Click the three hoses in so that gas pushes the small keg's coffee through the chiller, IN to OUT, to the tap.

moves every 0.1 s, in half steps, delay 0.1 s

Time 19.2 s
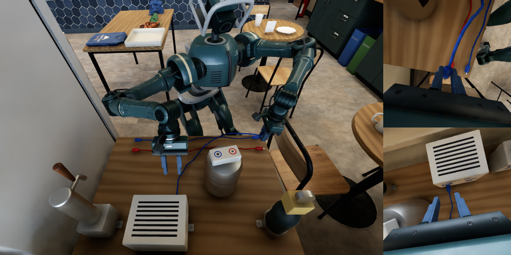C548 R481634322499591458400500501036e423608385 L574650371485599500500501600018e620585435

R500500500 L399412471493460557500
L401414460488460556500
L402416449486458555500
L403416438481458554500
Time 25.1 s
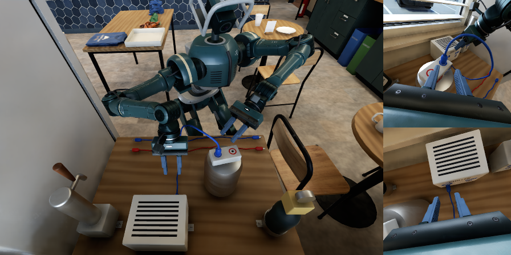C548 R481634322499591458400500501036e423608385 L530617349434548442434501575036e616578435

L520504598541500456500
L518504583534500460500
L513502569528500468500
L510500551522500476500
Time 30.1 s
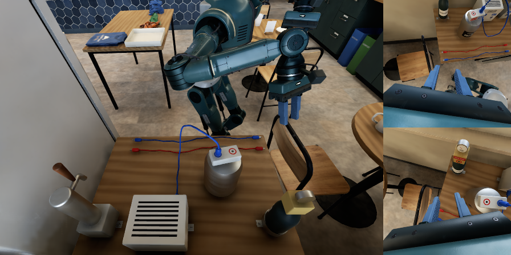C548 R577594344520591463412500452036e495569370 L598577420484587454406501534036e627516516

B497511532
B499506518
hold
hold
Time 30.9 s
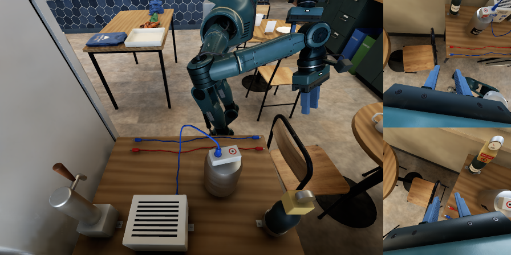C548 R593594353524591465417500444036e509568371 L607577431489587453403501524036e626516529

hold
R492508515
R484522530
R476546545500496500500
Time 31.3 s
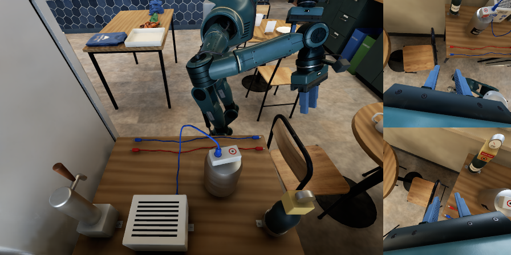C548 R592596355524591465417500444036e508568372 L607577431489587453403501524036e626516530

R473570553500490500500
R475590554500470500500
R480600548502452499500
R484606543502440499500
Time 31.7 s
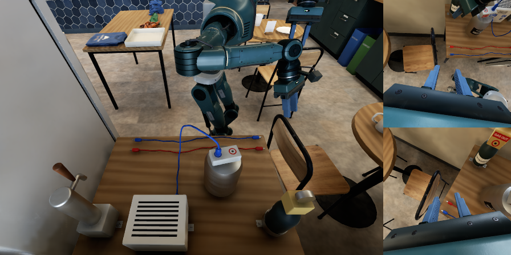C548 R587611365528591469427499432036e499560376 L607577431489587453403501524036e626516530

R489606537502438499500
R490612535500438500500
R491614530499440498500
R491618526501446497500
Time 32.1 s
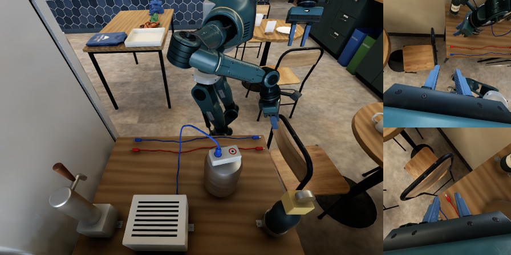C548 R585634373539591484462499407036e495555379 L607577431489587453403501524036e626516530

R493618523501452497500
R493608519500462500500
R494594514500474500500
R497578509500486500500
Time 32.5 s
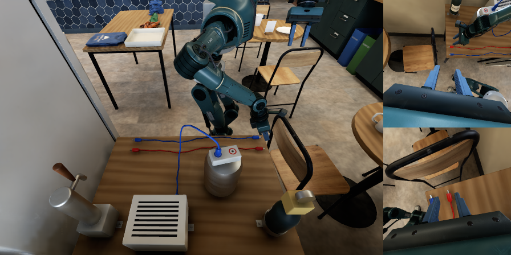C548 R584658377542591497494500400036e500562375 L607577431489587453403501524036e626516530

R498562507500494500500
R499544503500498500500
R498528501
R500514500
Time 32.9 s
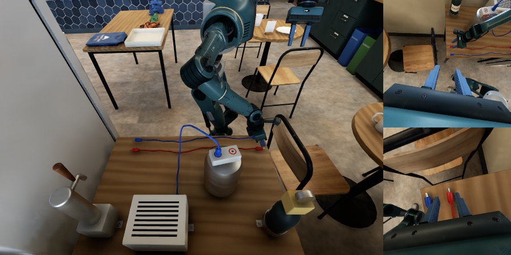C548 R583670378543590500498500400036e504570373 L607577431489587453403501524036e626516530

hold
R500500500
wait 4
R501500497
hold
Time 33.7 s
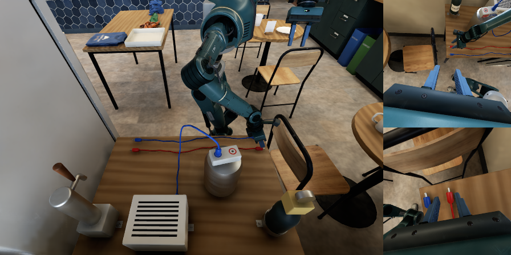C548 R583671378543590499498500400036e505571373 L607577431489587453403501524036e626516530

hold
hold
R499518498500504500500
R500538494500508500500
R498550494
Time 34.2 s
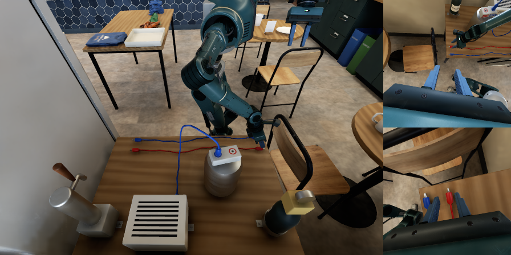C548 R583672378543590499497500400036e505572373 L607577431489587453403501524036e626516530

R499548496498504501500
R498536501
R500524500500500500500
R499512498
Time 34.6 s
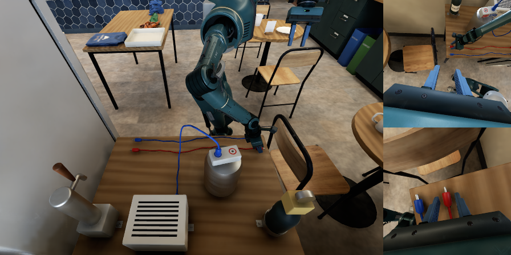C548 R583682377542590497494499400036e508578372 L607577431489587453403501524036e626516530

hold
hold
hold
R500500500500500500464
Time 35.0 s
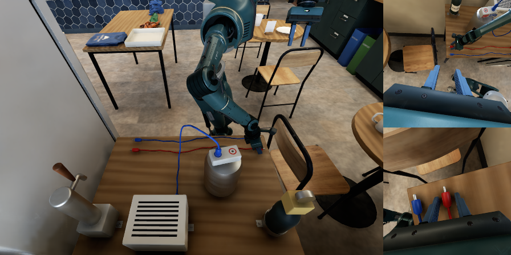C548 R583684377543590497494500400036e509579372 L607577431489587453403501524036e626516530

hold
hold
hold
hold
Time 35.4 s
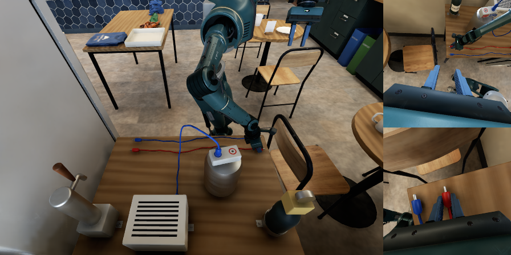C548 R583684377543590497494500400018e509579372 L607577431489587453403501524036e626516530

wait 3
R499478498
R500454492500502500500
R500424473500510500500
R500406454500520500500
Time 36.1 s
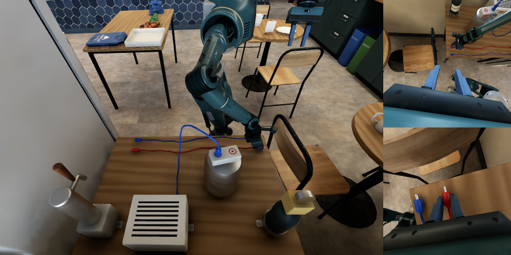C548 R583679376542591497494500400018e507576372 L607577431489587453403501524036e626516530

R496402434500540500500
R495414424500556500500
R494426420500564500500e478476511
R493434425500566500500
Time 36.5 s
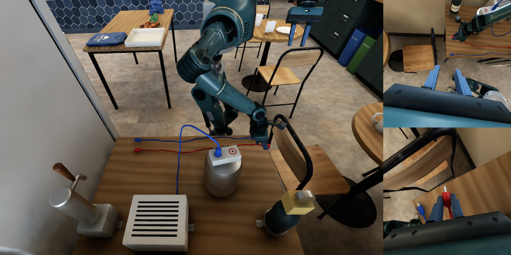C548 R582660364540590486468500405018e501564374 L607577431489587453403501524036e626516530

R491438425500568500500
R491442425498568501500
R492446427498566501500
R492446427498568501500
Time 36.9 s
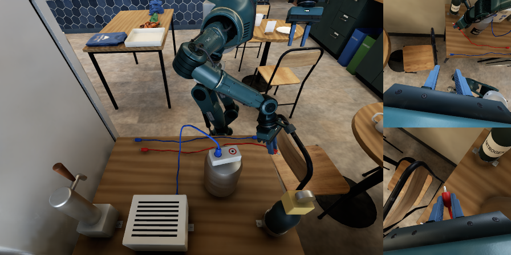C548 R580647348529591469427500431018e499562376 L607577431489587453403501524036e626516530

R489448426500566500500
R489452424500566500500
R491458425498558501500
R492468427498550501500
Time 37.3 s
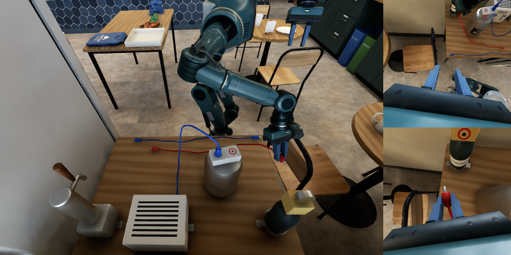C548 R578636333512591459404500473018e502565374 L607577431489587453403501524036e626516530

R493484431500536500500
R495502437500522500500
R498514453
R499516471
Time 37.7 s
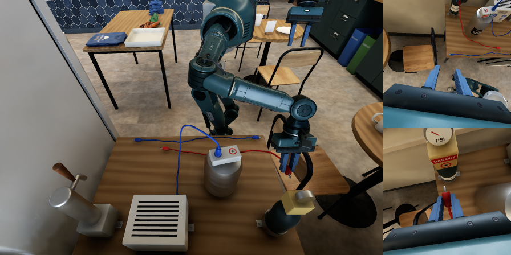C548 R577632318500591458400500501018e509571372 L607577431489587453403501524036e626516530

R498510488498500501500
hold
hold
hold
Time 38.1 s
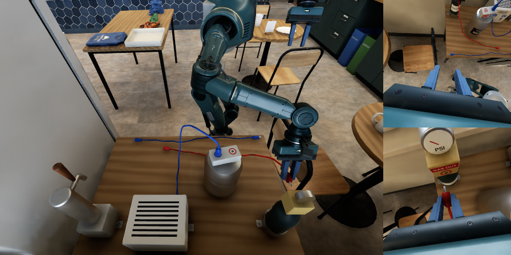C548 R576634315499590457400500502018e511573371 L607577431489587453403501524036e626516530

hold
R493498492
R484496484502500499500
R485496480
R490498480
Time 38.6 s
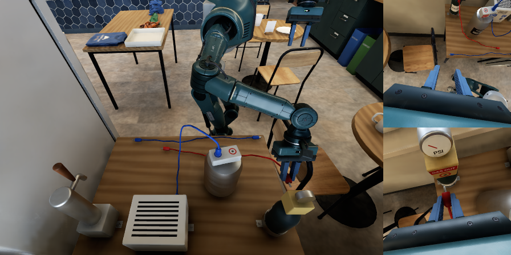C548 R575634313499591458400500502018e510573371 L607577431489587453403501524036e626516530

R496498480
R500498481
R500500481498500501500
R500502481
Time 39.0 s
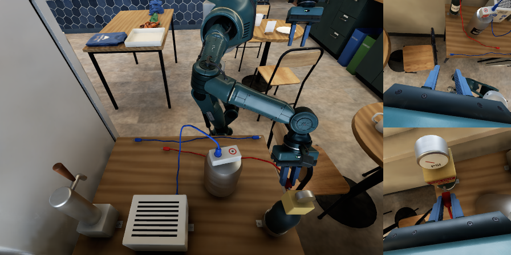C548 R574634309499591458400500502018e511573371 L607577431489587453403501524036e626516530

R500500479498500501500
R500500481497500499500
R499500484496500499500
R500500485
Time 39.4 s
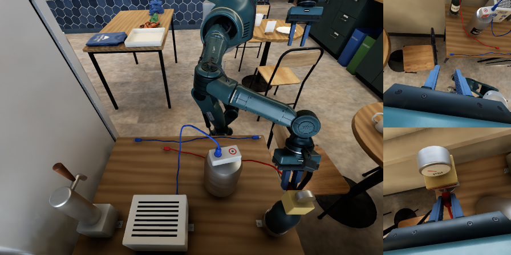C548 R574634306499591458400500502018e513575371 L607577431489587453403501524036e626516530

hold
hold
R500500481
R500498473496500499500
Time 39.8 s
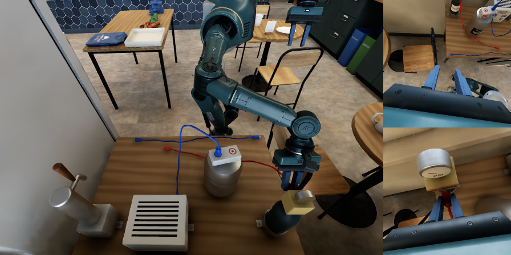C548 R574634305499590457400500502018e513575371 L607577431489587453403501524036e626516530

R501498468
R499498465
R499500465
R500500466487498498500
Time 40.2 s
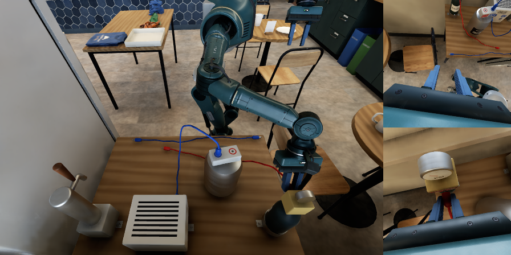C548 R574634305498591459400499502018e515576370 L607577432489587452403501524036e626516530

R500500475489500497500
R502498485495500497500
R500498494501500497500
R501496502504498499500
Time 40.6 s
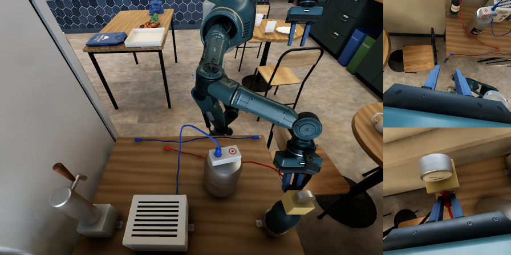C548 R574634304498591458400499502018e514575370 L607577431489587453403501524036e626516530

hold
hold
R501498502
hold
hold
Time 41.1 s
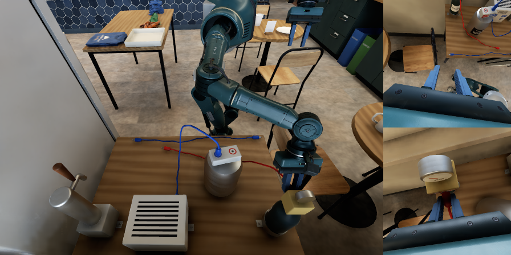C548 R574634304499591459400500502018e514575370 L607577431489587453403501524036e626516530

R501498502500500500518
hold
hold
hold
hold
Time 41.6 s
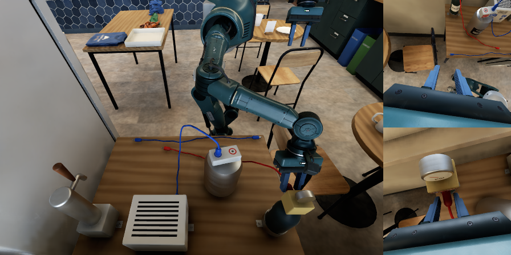C548 R574633305499591459400500502036e514575371 L607577431489587453403501524036e626516530

hold
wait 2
R499490504
R499474511
R502448518
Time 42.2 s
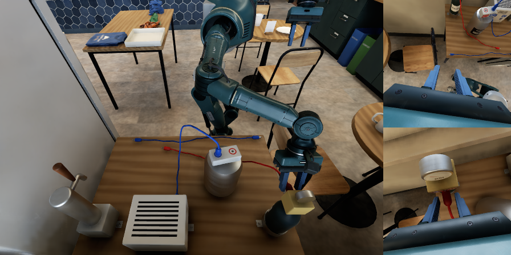C548 R574632305499591459400500502036e513575371 L607577431489587453403501524036e626516530

R502420527
R503398529
R500386521
R500388513
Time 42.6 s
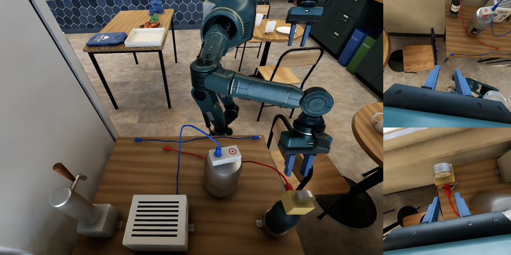C548 R574615310499591459400500501036e510571371 L607577431489587453403501524036e626516530

R500396508500500500500
R502414506
R501428504e519496494
R501448504
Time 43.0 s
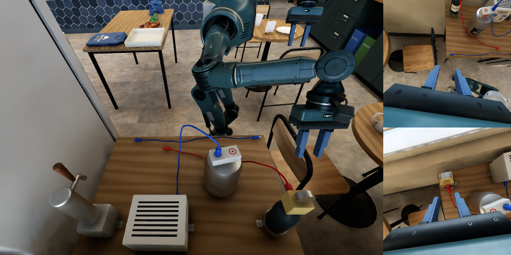C548 R574594312500591459400500501036e513570370 L607577431489587453403501524036e626516530

R501466502498502501500
R501482502
hold
hold
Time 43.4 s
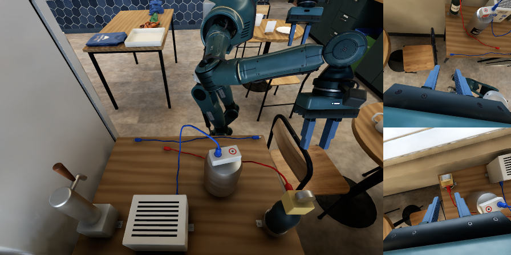C548 R574587313499591458400500502036e516570370 L607577431489587453403501524036e626516530

R500500500
hold
B501501497
B503503487
B507506473
B511510458
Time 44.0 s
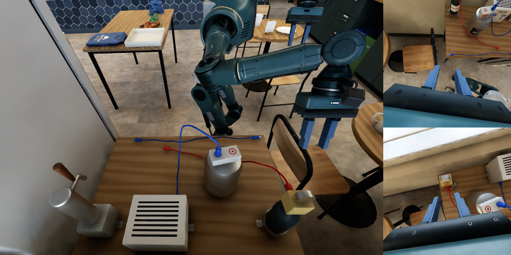C548 R572587313498591458400500503036e515570370 L607577430488587453403501525036e627516529

B514513446
B517516436
B519517429
B520518425
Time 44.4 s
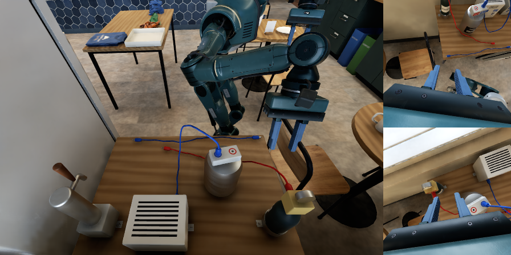C548 R550587312492591459402500518036e502570378 L602577424481587455408501539036e637516518

B520518423
B520517424
B519516428
B517515436
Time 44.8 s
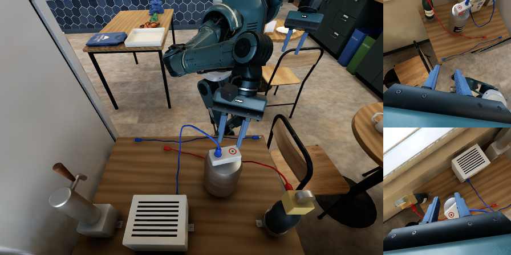C548 R519587318483591462408500539036e486570393 L594577416472587460419501559036e648516500

B514513445
B511510458
B508507471
B504504486
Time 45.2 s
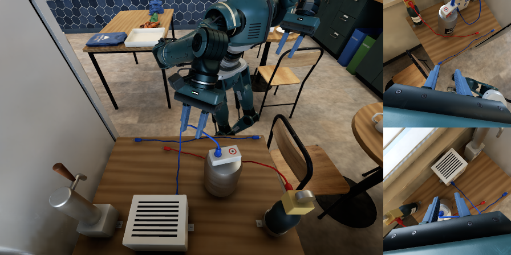C548 R496587327477591465416500554036e477570406 L587577411466587465430501571036e654516485

B501501496
B500500499
B500500497
B501501494
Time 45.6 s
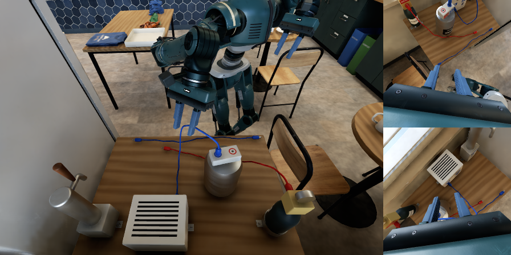C548 R493587329477591466417500556036e476570408 L586577410465587466432501573036e655516482

B502502492
B503503491
B503503490
B503503488
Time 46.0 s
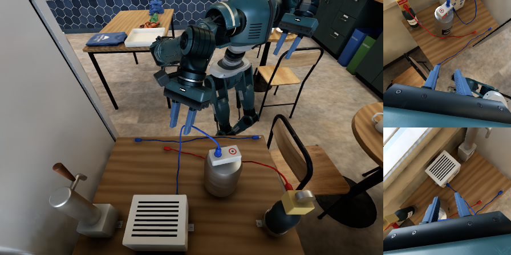C548 R490587330476591466418500558036e474570410 L584577409464587467433501574036e655516481

B503503487
B503504486
B504504485
B504504484
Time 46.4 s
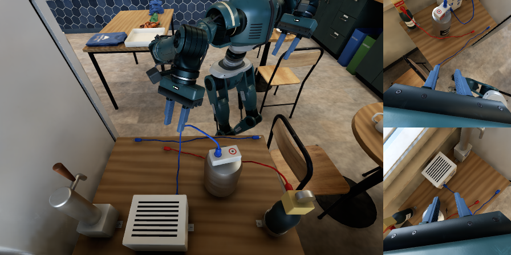C548 R486587333475591467421500561036e473570413 L583577409463587468436501577036e656516477

B504504483
B504504482
B505504482
B505505482
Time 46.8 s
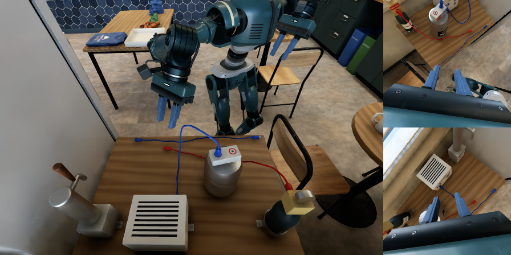C548 R480587337473591468424500565036e471570418 L580577408462587470440501580036e657516472

B505505482
B504505482
B504504482
B504504482
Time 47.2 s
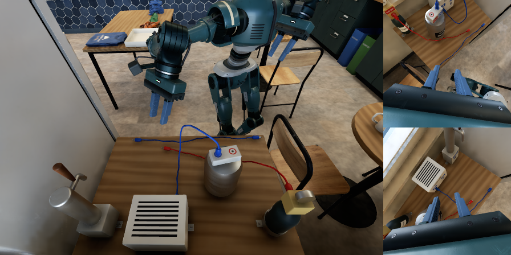C548 R474587341471591470427500569036e469570422 L578577407460587472444501583036e658516467

B505504483
B504504484
B504504485
B503503486
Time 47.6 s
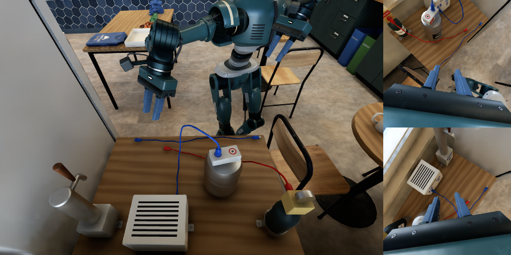C548 R468587346470591471431500572036e467570427 L575577406459587474448501586036e658516462

B503503488
B503503489
B503503490
B502502491
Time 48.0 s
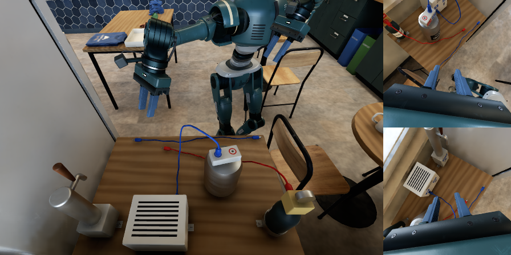C548 R464587349469591472433500575036e466570431 L573577405458587476451501587036e658516459

B502501494
B501501495
hold
hold
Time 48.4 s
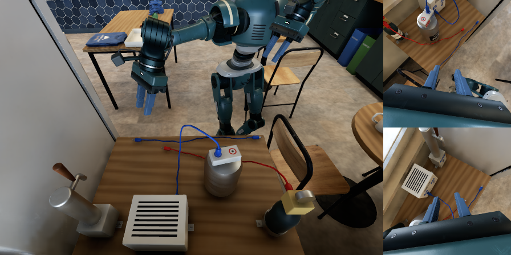C548 R461587351468591473435500576036e466570432 L572577405457587477453501588036e658516457

B501500499
B501501498
B501501497
B501501496
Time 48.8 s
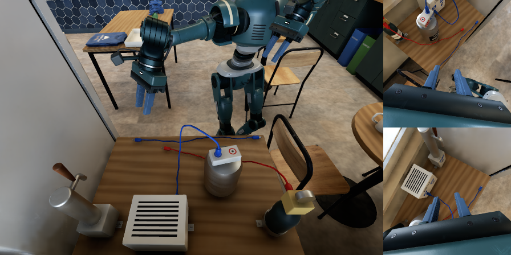C548 R461587352468591473435500576036e465570433 L572577405457587477454501589036e658516456

B501501494
B502502493
B502502492
B502502492
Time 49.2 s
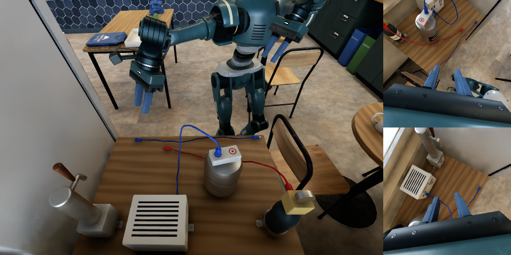C548 R459587353468591474437500577036e465570434 L571577405457587478455501589036e658516455

B502502491
B502502491
B502502491
B502502492
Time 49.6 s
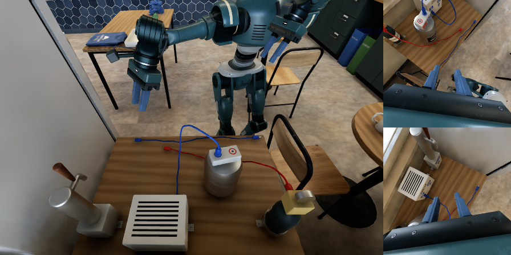C548 R457587356467591475439500579036e464570437 L570577405456587479457501590036e658516452

B502502493
B502502494
B501502495
B501501496
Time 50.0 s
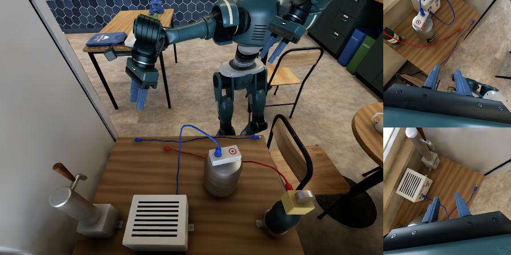C548 R455587358467591475440500580036e464570439 L569577405456587480459501591036e658516450

B501500497
hold
hold
hold
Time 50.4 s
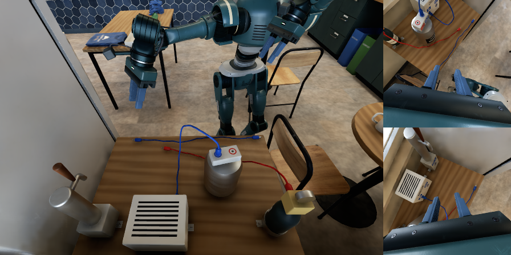C548 R454587359466591476441500581036e464570440 L568577404456587480460501592036e658516449

R502518508500500500521
R506540513500502500500
R509568522500510500500
R512590532500518500500
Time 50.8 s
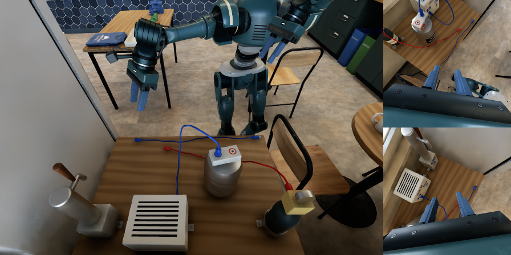C548 R454591360466591476441500581049e463569442 L568577404456587480460501592036e658516449

R515608539500524500500
R518614543500528500500
R518618543499530498500
R518620545499530498500
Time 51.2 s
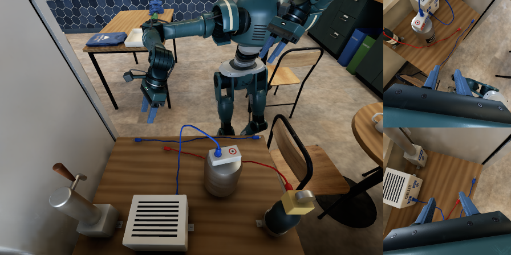C548 R457612368462591482455499589057e460566450 L568577404456587480460501592036e658516449

R516620545498530501500
R518616543498530501500
R517618541500528500500
R516616537500526500500
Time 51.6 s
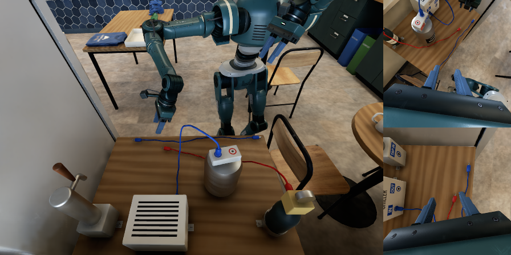C548 R461637377459590490476500597057e460567450 L568577404456587480460501592036e658516449

R514608531500520500500
R510596524500514500500
R507580515500508500500
R505564509
